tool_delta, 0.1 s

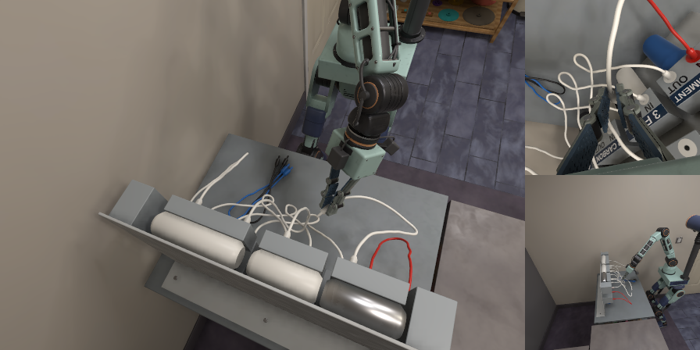R 62 686 283, -30 89 -35, 51 -16 -84, 12. Base. Camera 948, -12 87 47, 99 14 0

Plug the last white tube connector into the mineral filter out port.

R482509474490493477488 B500500500
